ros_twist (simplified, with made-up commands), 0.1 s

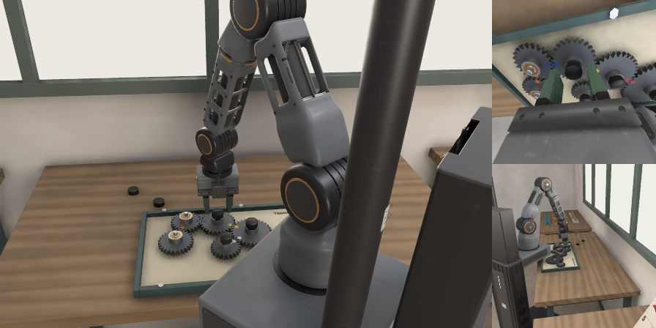R 372 -95 79, 4 -5 -100, -72 -69 1, 42. Base. Camera -186 577 710, 50 -70 -51, -81 -59 2

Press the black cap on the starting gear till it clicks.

twist: {linear: {x: 0.003, y: 0.006, z: -0.001}, angular: {x: 0.00, y: 0.00, z: 0.00}}
gripper: {position: 0.042}
cmd_vel: {linear: {x: 0.000, y: 0.000}, angular: {z: 0.00}}
